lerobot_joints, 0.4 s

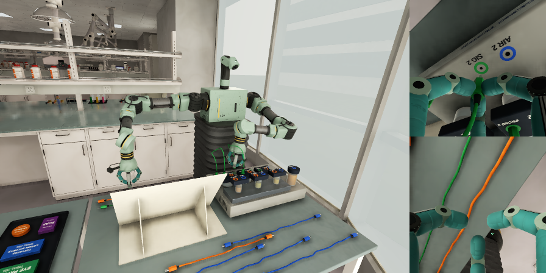R joints 62 94 -90 88 -108 73 -24, 291 -645 75, 0 0 -100, -100 5 0, 26, tips 0 -21 132, 18 10 133, -18 11 133. L joints 71 8 -89 116 -147 109 157, 347 -70 113, 4 -14 -99, 9 99 -14, 8, tips 0 13 133, 10 -5 132, -9 -5 132. Torso joints 419. Base. Camera 1248 -634 658, -87 36 -33, 37 93 4
{"right_j1.pos": 62.1, "right_j2.pos": 93.8, "right_j3.pos": -89.7, "right_j4.pos": 88.0, "right_j5.pos": -107.7, "right_j6.pos": 73.3, "right_j7.pos": -23.9, "right_grip.pos": 18, "right_thumb_x.pos": 0.0, "right_thumb_y.pos": -21.1, "right_thumb_z.pos": 132.5, "right_index_x.pos": 17.9, "right_index_y.pos": 10.3, "right_index_z.pos": 132.8, "right_middle_x.pos": -18.0, "right_middle_y.pos": 10.6, "right_middle_z.pos": 132.5, "left_j1.pos": 71.1, "left_j2.pos": 8.3, "left_j3.pos": -89.0, "left_j4.pos": 116.2, "left_j5.pos": -147.2, "left_j6.pos": 108.6, "left_j7.pos": 156.9, "left_grip.pos": 5, "left_thumb_x.pos": 0.0, "left_thumb_y.pos": 13.2, "left_thumb_z.pos": 132.6, "left_index_x.pos": 10.3, "left_index_y.pos": -5.5, "left_index_z.pos": 132.2, "left_middle_x.pos": -9.3, "left_middle_y.pos": -5.0, "left_middle_z.pos": 132.2, "t1.pos": 418.9, "forward.pos": 0.0, "left.pos": 0.0, "turn_left.pos": 0.0}

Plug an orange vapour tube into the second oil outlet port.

{"right_j1.pos": 57.4, "right_j2.pos": 89.5, "right_j3.pos": -93.8, "right_j4.pos": 83.2, "right_j5.pos": -102.6, "right_j6.pos": 62.9, "right_j7.pos": -21.3, "right_grip.pos": 18, "right_thumb_x.pos": 0.0, "right_thumb_y.pos": -20.7, "right_thumb_z.pos": 132.8, "right_index_x.pos": 18.1, "right_index_y.pos": 10.5, "right_index_z.pos": 133.0, "right_middle_x.pos": -18.2, "right_middle_y.pos": 10.8, "right_middle_z.pos": 132.7, "left_j1.pos": 69.5, "left_j2.pos": 8.3, "left_j3.pos": -89.1, "left_j4.pos": 113.5, "left_j5.pos": -145.9, "left_j6.pos": 107.4, "left_j7.pos": 155.1, "left_grip.pos": 3, "left_thumb_x.pos": 0.0, "left_thumb_y.pos": -3.0, "left_thumb_z.pos": 119.5, "left_index_x.pos": -11.7, "left_index_y.pos": 7.3, "left_index_z.pos": 112.0, "left_middle_x.pos": 12.6, "left_middle_y.pos": 7.8, "left_middle_z.pos": 111.9, "t1.pos": 418.9, "forward.pos": 0.0, "left.pos": 0.0, "turn_left.pos": 0.0}
